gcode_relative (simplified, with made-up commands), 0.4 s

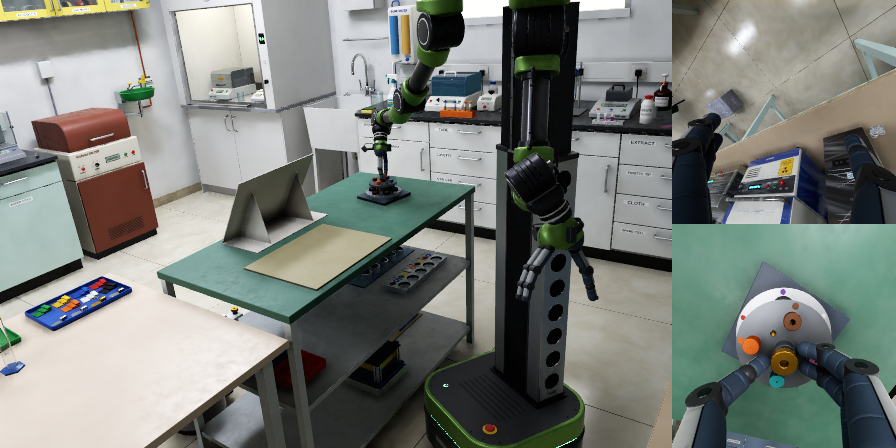R 53 -757 109, 0 -1 -100, -57 -82 1, 30, tips 0 -24 145, 12 23 147, -12 23 147. L 372 633 267, 25 28 -93, -95 23 -19, 126, tips 0 75 145, 12 -74 147, -12 -74 147. Base. Camera 1110 1389 848, -33 -87 -37, -92 39 -9

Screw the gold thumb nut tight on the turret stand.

T1 G91 G1 X0.4 Y-1.0 Z-0.4 A0.0 B-0.1 C-30.4 S18.3
T1 M100 (thumb) 0.0 7.3 -1.2
T1 M100 (index) 0.0 -6.7 -1.4
T1 M100 (middle) 0.0 -7.4 -1.4
T2 G91 G1 X0.3 Y-0.3 Z0.1
